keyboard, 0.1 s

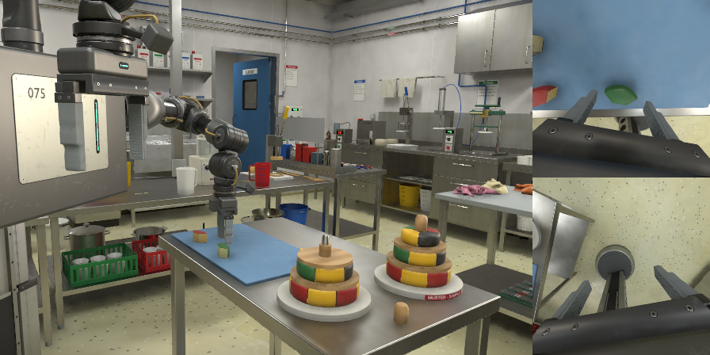R -192 56 523, 0 100 0, -29 0 -96, 110. L -118 366 1225, 0 100 0, 34 0 -94, 81. Base. Camera 439, 0 15 99, 100 -2 0

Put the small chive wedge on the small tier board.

L> f12 q1
